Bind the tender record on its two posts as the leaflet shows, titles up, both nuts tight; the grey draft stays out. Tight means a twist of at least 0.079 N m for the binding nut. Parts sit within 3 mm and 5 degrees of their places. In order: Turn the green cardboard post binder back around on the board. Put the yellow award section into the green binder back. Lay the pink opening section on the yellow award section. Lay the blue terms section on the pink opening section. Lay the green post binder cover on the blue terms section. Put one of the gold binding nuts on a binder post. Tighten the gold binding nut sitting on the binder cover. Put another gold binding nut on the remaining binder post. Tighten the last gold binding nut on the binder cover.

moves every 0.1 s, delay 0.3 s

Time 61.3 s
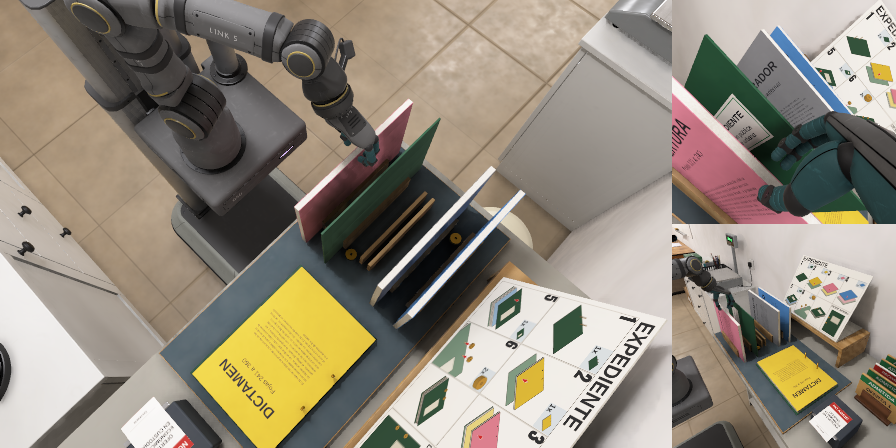C572 R510696346494600506571509430025t512520604i520558605m506558605e418645383

R500542499
R500529499
R500518499
R500509499
hold
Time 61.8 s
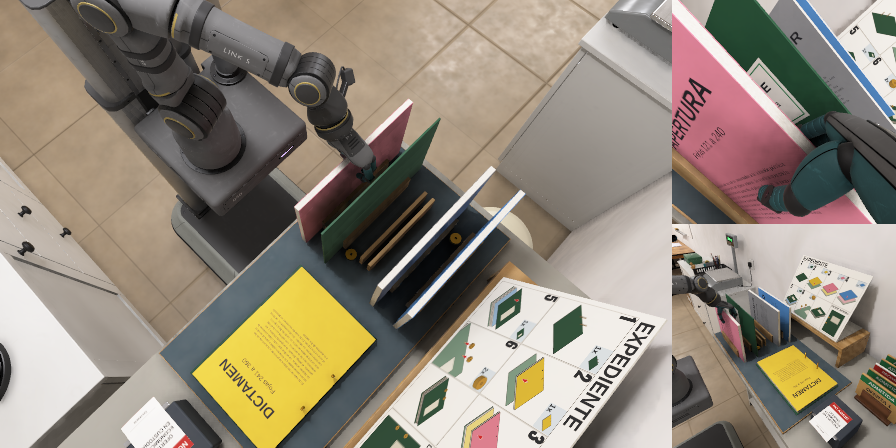C572 R510713346493600506571509430025t512520604i520558605m506558605e420644383

hold
Rt501500500
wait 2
Rt500499500i500496500m500496500
hold
Ri500496500m500496500
Ri500496500m500496500
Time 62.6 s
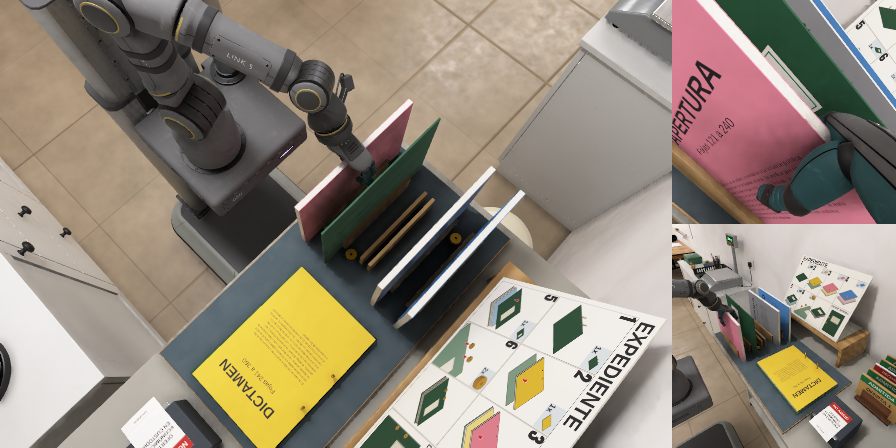C572 R510715346494600506571509430024t513520604i520557605m506558605e421644383

Ri500496500m500496500
Ri500495500m500495500
Ri500495500m500495500
Ri500495500m500495500
Rt500504499i500499499m500499499
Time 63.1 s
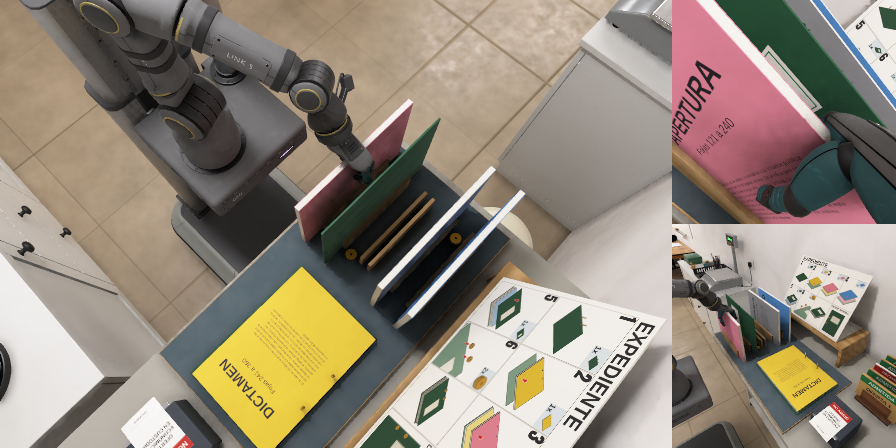C572 R510715346494600506571509430019t513519604i520551605m506552605e421644383

Rt501513498i499496498m499496498
Rt502519495i498492497m499493496
Rt501516495i498490496m499491495
Rt501513496i498488496m499489495
R500500499
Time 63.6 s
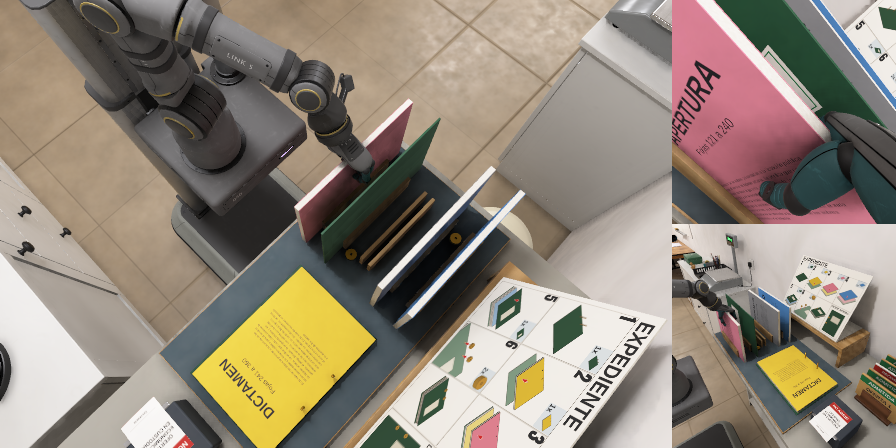C572 R510715346494600506571509430008t513528603i519548605m505549605e421644383

R501498498
R501495498
R501487498
R500477498
R500468499
R500461499
R500462499
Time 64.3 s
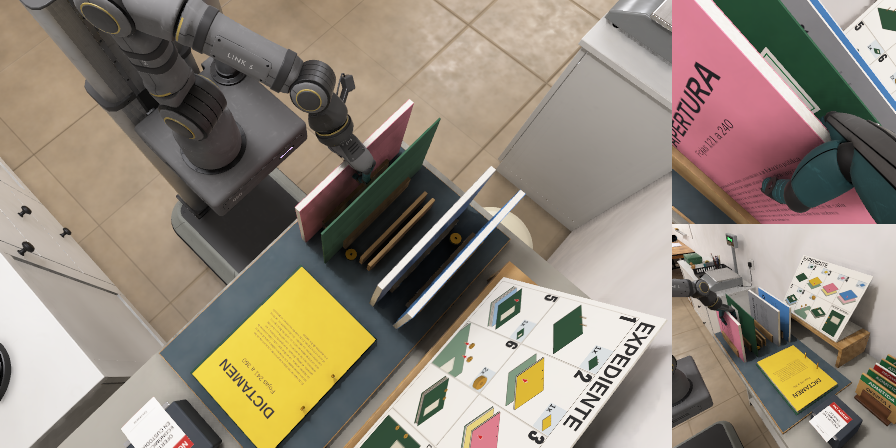C572 R511714346494600506571509430007t513527603i519547605m505547605e421644383

R500467499
R500477499
R500486499
Rt500515495
hold
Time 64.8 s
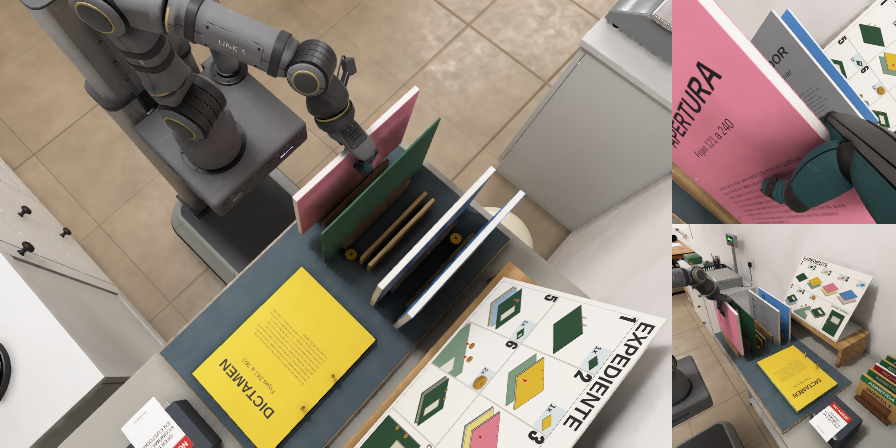C572 R511701346494600506571509430007t513527604i519547605m504546605e419645383

hold
hold
R496497496
R491495491
R482492482
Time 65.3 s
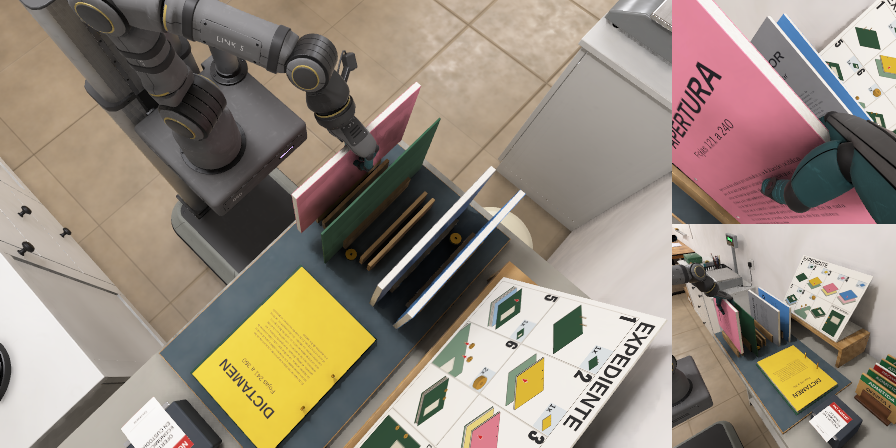C572 R511700346493600506571509430007t513527604i519546605m504546605e419645383

R472491472
R460490460
R450491451
R441493443
R436496439e480507500
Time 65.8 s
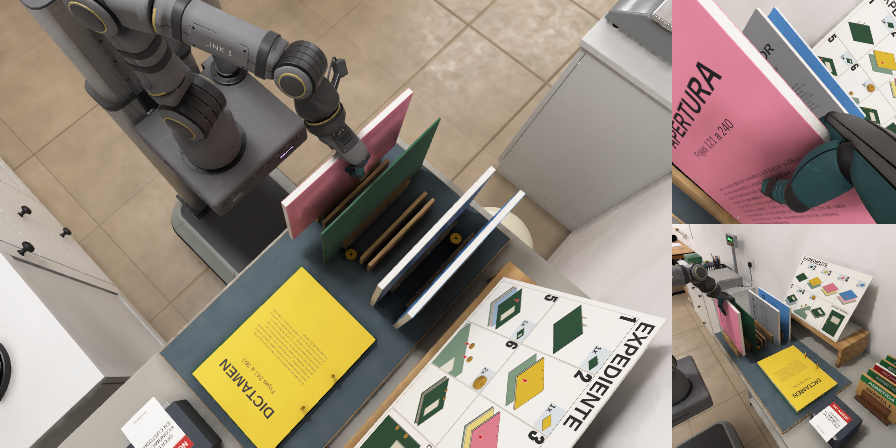C572 R506698340494600506571509430007t513527604i519546605m504546605e416645384

R433497436e484505496
R433498435
R432498435
R433499435500501501500
R438499440501504502500
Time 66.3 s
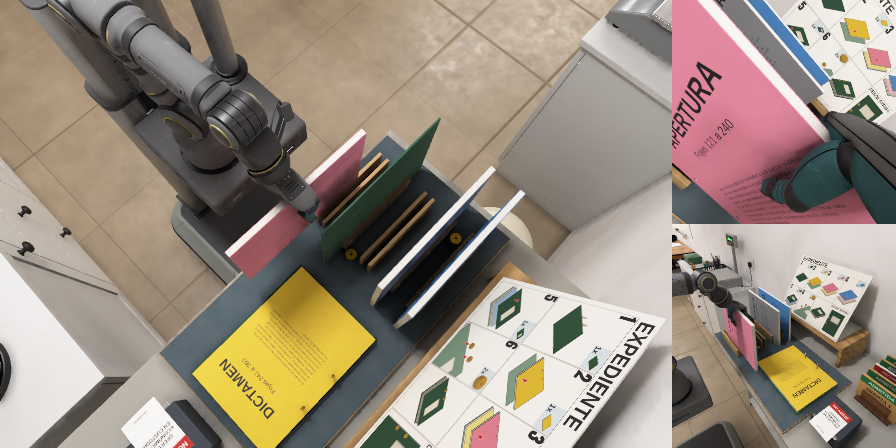C572 R484696319494600507571509430007t513527604i519546605m504546605e409648385

R446499445503508503500t499515495
R458499454505514505500
R469499462507520506500
R478500469509525507500
R484500474511528507500
